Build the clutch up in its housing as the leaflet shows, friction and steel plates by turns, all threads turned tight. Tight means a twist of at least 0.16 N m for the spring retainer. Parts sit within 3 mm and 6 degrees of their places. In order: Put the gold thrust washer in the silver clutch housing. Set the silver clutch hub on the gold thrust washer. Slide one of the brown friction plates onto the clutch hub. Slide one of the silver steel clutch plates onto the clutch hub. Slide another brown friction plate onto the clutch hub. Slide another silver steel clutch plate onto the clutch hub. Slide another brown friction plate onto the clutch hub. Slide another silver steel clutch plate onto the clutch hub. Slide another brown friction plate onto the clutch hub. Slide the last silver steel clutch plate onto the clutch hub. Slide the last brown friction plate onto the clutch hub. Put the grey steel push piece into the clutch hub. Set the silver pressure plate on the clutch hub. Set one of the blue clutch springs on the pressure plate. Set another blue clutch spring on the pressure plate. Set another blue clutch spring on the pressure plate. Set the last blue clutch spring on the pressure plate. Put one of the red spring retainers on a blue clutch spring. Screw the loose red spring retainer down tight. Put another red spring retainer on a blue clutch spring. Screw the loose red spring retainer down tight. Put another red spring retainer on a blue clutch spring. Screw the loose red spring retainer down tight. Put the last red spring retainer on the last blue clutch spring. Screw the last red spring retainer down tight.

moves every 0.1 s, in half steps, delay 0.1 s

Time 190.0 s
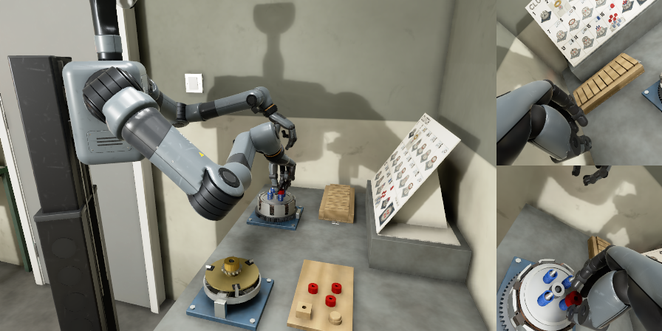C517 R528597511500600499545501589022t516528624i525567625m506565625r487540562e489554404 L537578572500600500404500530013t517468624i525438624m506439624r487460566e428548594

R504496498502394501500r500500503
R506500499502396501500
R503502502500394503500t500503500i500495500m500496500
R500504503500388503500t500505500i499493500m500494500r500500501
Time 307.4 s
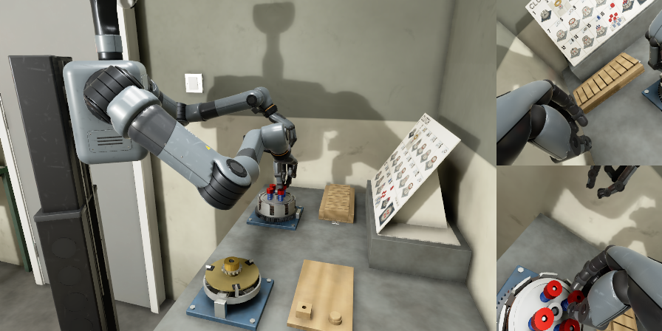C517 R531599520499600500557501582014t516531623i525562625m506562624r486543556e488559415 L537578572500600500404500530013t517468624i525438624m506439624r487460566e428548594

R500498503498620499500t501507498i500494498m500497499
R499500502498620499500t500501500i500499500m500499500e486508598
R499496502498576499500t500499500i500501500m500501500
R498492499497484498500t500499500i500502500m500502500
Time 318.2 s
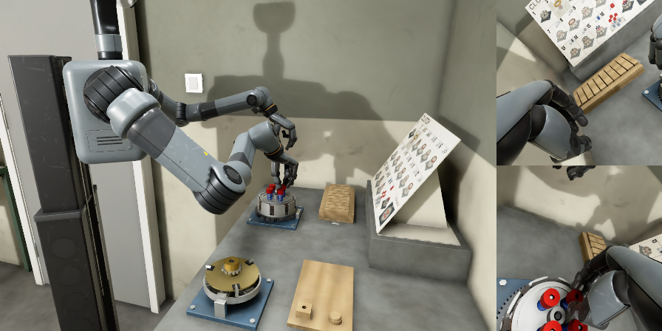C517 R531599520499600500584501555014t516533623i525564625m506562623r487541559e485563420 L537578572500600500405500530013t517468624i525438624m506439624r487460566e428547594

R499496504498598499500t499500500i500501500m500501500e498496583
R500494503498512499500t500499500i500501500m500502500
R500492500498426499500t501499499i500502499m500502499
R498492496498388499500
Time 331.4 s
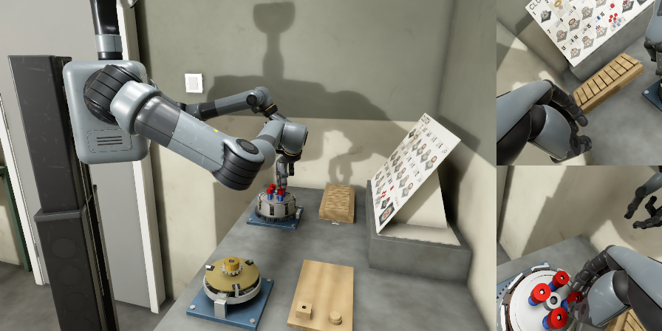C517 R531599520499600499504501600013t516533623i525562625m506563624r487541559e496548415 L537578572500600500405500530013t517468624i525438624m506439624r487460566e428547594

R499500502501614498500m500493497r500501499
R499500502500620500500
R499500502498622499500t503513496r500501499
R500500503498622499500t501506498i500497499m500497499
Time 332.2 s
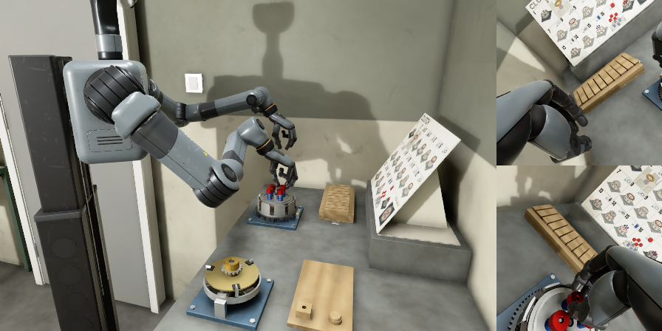C517 R531598521500600501600500497016t516532623i525563625m506564625r487542557e482565434 L537578573500600500404500530013t517468624i525438624m506439624r487460566e428547594

R499492494500382500500t500498500
R501494496500380500500
R501496498500378500500t500498500i500501500r500499504
R502498501500384500500r500499505
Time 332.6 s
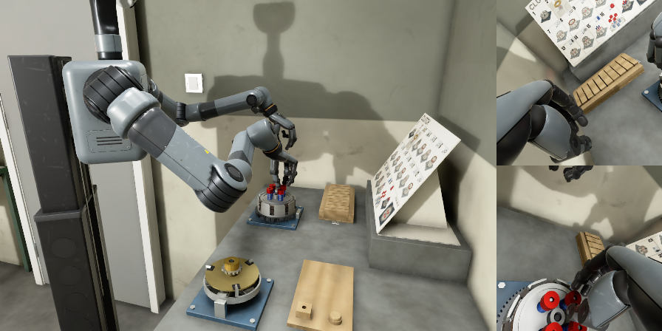C517 R530597520500600499572501570020t516529623i525565625m506566625r487542557e488559417 L537578572500600500405500530013t517468624i525438624m506439624r487460566e428547594

R504498498502394501500t501499500r500499506
R504500498500398503500r500499505
R504502498500398503500r500500504
R503502500500396503500t500500501i500498500m500498500r500500503
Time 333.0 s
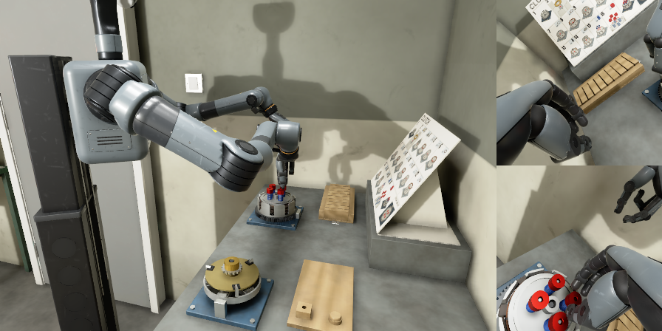C517 R531597520501600499499501600021t517529623i525566625m506566625r487540564e497546415 L537578572500600500404500530013t517468624i525438624m506439624r487460566e428547594

R503504502499390502500t500503500i500495500m500495500
R500506503500392500500t500504500
R499504502500468503500t500501500i500499500m500500499
R498502499499560502500t500504499i500497499m500500499r500500499
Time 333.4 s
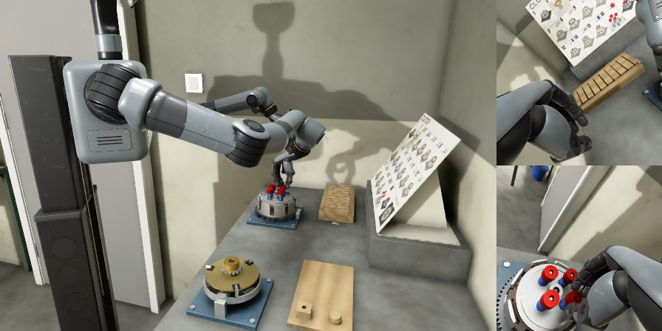C517 R531598520501600500428501570016t517530623i525564625m506563625r487540567e501539434 L537578572500600500404500530013t517468624i525438624m506439624r487460566e428547594

R497502495500602500500t501511497i500495498m500497498r500500497
R494500495502606501500t502516495i499492497m500494498e477538410
R494500501502606501500t503514496r500500497e466550434
R495502503500606500500i499491497m500494498r500500497
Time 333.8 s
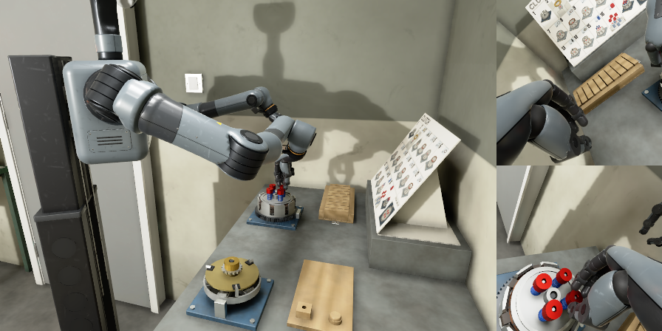C517 R531599519500600499488501599014t516533623i525564625m506562623r487540564e496548416 L537578572500600500405500530013t517468624i525438624m506439624r487460566e428547594

R495500503500606500500r500500497
R495500503501612498500r500500497e453568514
R496500505501620498500r500500497
R498500503501622498500
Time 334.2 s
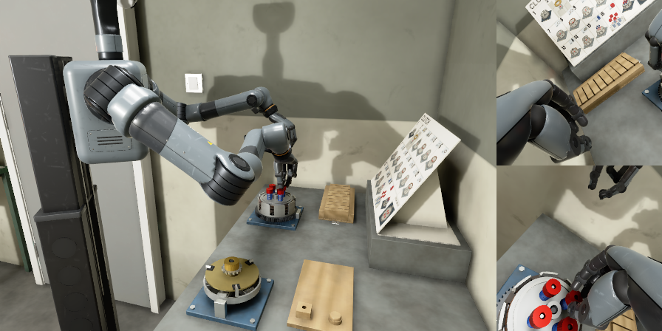C517 R531599520499600499564501577014t516532623i525564624m506562623r487540560e487561417 L537578572500600500405500530013t517468624i525438624m506439624r487460566e428547594

R499500504498622499500t502508498i500495499m500497499
R499500504498622499500t500501500i500499500m500499500r500500501e480516602
R498498503498584499500t500499500i500501500m500501500r500500502e501494570
R499494502498492499500t500499500i500501500m500502500
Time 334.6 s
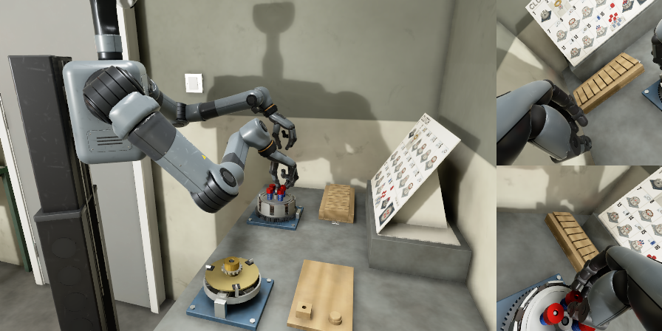C517 R531598520499600501600501508015t516532623i525564625m506562624r487540559e482566431 L537578572500600500404500530013t517468624i525438624m506439624r487460566e428547594

R500492500498416499500t501499500i500502500
R498492496498386499500i500501500
R499494494500380500500t500498500r500500501
R501496498500378500500t500498500m500501500r500500503
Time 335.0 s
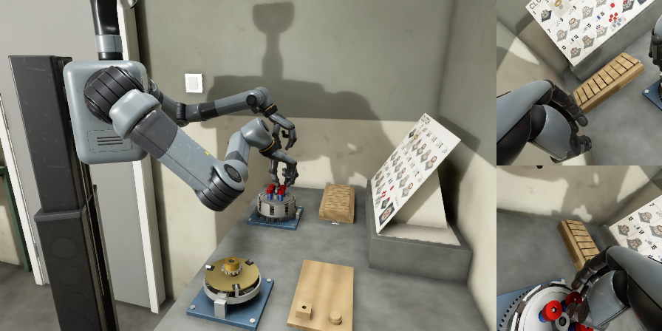C517 R530597520500600499589501546018t516530623i525566625m506564624r487540561e486562422 L537578572500600500404500530013t517468624i525438624m506439624r487460566e428548594

R503498500500382500500r500500504
R503498500502392501500m500502501r500500504
R504498498500398503500t501499501r500500503
R504500498500398503500
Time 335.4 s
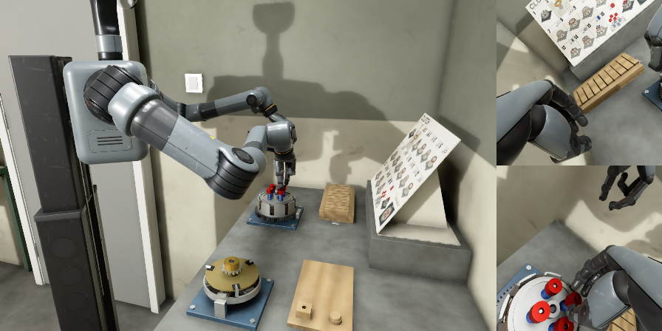C517 R530597520501600499514501599021t516529623i525566625m506566624r487540565e497546414 L537578572500600500404500530013t517468624i525438624m506439624r487460566e428548594

R503502500500396503500t501500500i500499500m500499500r500500501
R502504501500392503500t500506500i499495500m500495500
R502506504499386502500
R499504502500440503500t500502499i500499499m500500499
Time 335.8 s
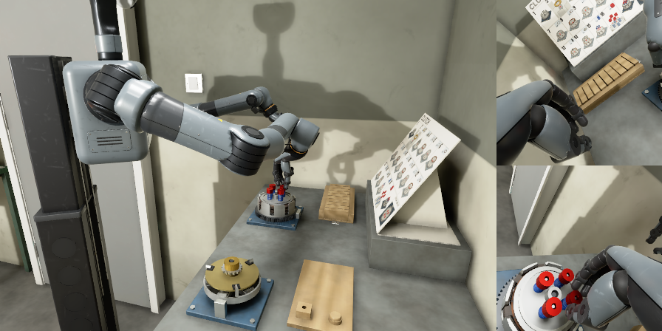C517 R531598519501600499449501586019t517529624i525565625m506565625r487540566e500541426 L537578572500600500404500530013t517468624i525438624m506439624r487460566e428548594

R497504500499538502500t501505498i500497499m500499499r500500499
R497504498500596500500t501508497i500499499m500500499r500500497
R494502495502608501500t501510497i500496499m500497499
R494502498502608501500t501509498i500495499m500497499r500500497e466550424
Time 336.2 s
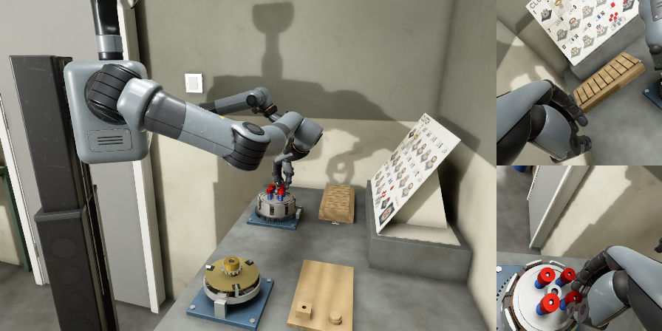C517 R532599520501600499454501589015t517532623i525564625m506563624r487540565e500542425 L537578573500600500404500530013t517468624i525438624m506439624r487460566e428548594

R495502503500606500500i500494498m500494498r500500497
R496502505500608500500t502508498i499493498r500500497e456562475
R498502503503612500500t502510497m500494498r500500497
R498502503503618500500i500495499r500501498
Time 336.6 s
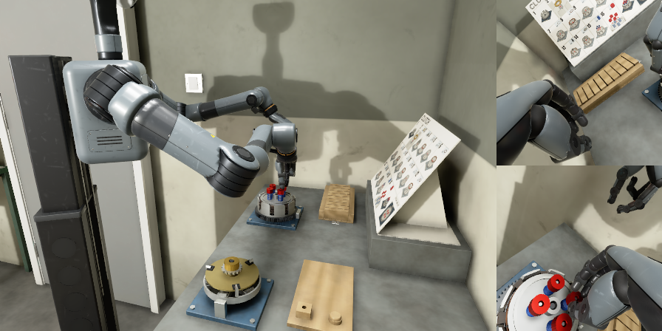C517 R531598520500600498531502595013t516533623i525562624m506562624r487540561e493552413 L537578572500600500405500530013t517468624i525438624m506439624r487460566e428547594

R498502503501622498500r500501498
R499502504500622497500t502507498i500496499m500496498
R500502503500622497500t501502499i500498499m500498499r500499500e471528597
R499500502501606498500t500499500i500501500m500501500r500499501e493500586
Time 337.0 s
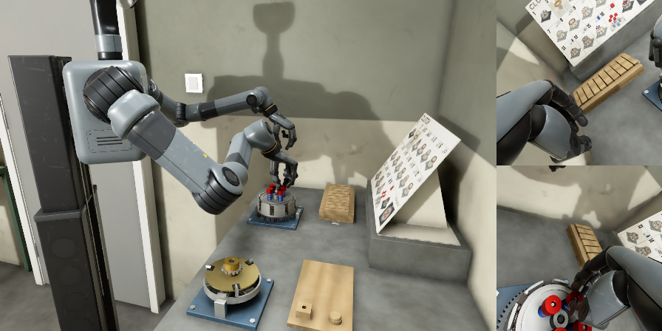C517 R531598520499600500593501538013t516534623i525563624m506563624r487541559e484565425 L537578572500600500404500530013t517468624i525438624m506439624r487460566e428547594

R499496502501524498500t500499500m500501500
R500494497498434499500t500498500i500502500m500501500
R499492494500390500500
R498492496502382501500t500499500i500501500
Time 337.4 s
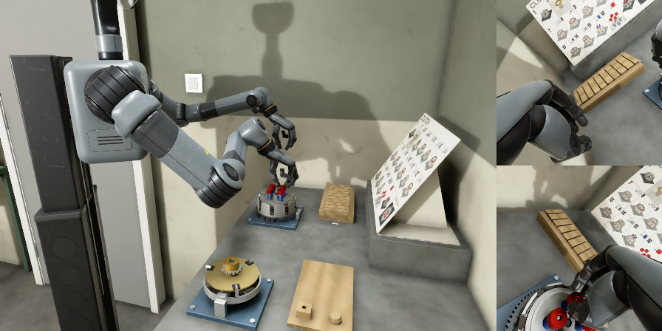C517 R531598520499600499595501530017t516531623i525564624m506565624r487540560e486563423 L537578573500600500404500530013t517468624i525438624m506439624r487460566e428547594

R498496499502380501500t500499500r500500502
R502502501502380501500t501500501i500498500m500498500r500500507
R503504500503388500500t501502501i500501500m500496500
R503504500503396502500i500501500m500501501
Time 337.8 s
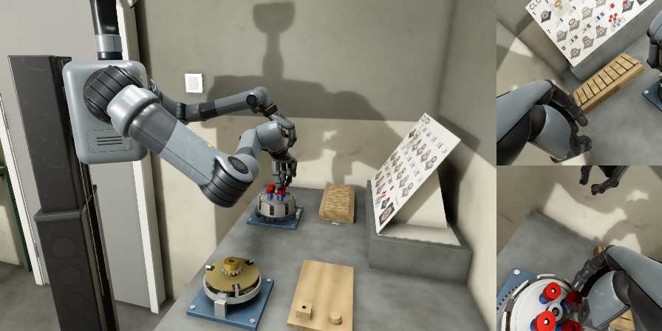C517 R530598520500600498547502588018t516530623i525565624m506564624r487540562e491554414 L537578572500600500405500530013t517468624i525438624m506439624r487460566e428547594

R500502500503426502500t501501500i500499500m500501500
R499500502503466502500t500504498i500496499m500498499r500500498
R499500502502492501500t500506498i500495499m500496498r500500497
Rt500508498i500495499m500495499
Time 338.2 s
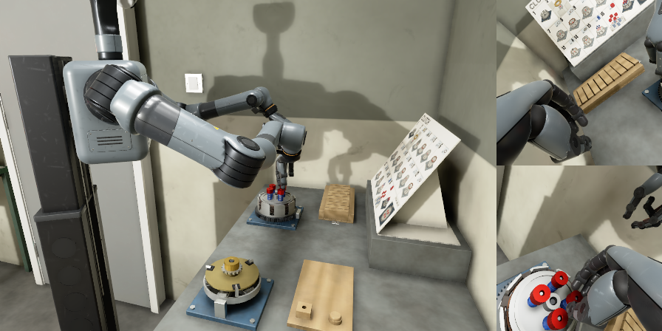C517 R531599520500600500495500600016t517531623i525564624m506564624r487540566e497546415 L537578572500600500404500530013t517468624i525438624m506439624r487460566e428547594

Rt500509497m500495498r500500497
R500500500500526500500t500510497i500496499r500500497
R500500500499566502500
R499500502500594500500i500496499r500500497
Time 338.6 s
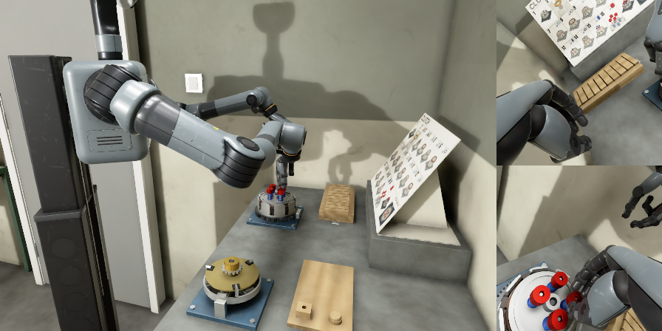C517 R531599520500600500502500600014t516532623i525563624m506563624r487540562e497546414 L537578572500600500404500530013t517468624i525438624m506439624r487460566e428547594

R498502503500606500500t502511497i500495499m500494498
R499504502500612500500t502506499i500497500m500495499r500501497
R500506503498618499500t502501500i500499500m500498500r500501499
R500506503498622499500i500501500r500501500
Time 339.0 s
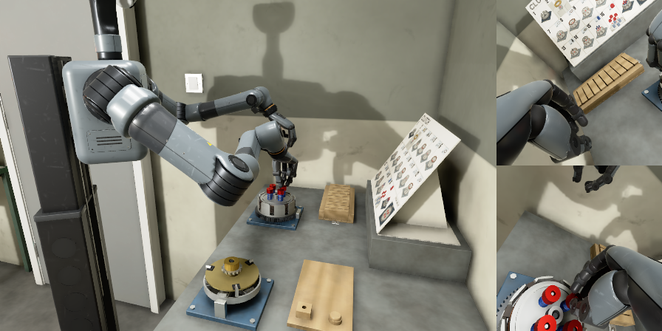C517 R531598520499600500569501572006t516538621i525559624m506562624r487541559e490557416 L537578572500600500404500530013t517468624i525438624m506439624r487460566e428547594

R500508500498622499500t501496502i500503501m500501500r500500503
R498506499498600499500t501492502i501506501m500503500r500499506
R497504500498520499500t501487502i501509501m500507501
R500500500498438499500t500487502r500499505e519488444
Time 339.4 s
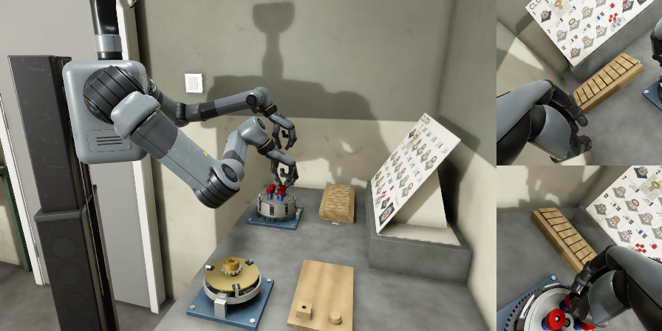C517 R531597521499600501600501495012t517534623i525562624m506564624r487540563e482565434 L537578572500600500404500530013t517468624i525438624m506439624r487460566e428547594

R501494496498402499500r500500503
R499492494500396500500t500496500
R498500496500394500500e530458430
R500506500500404500500t500501500
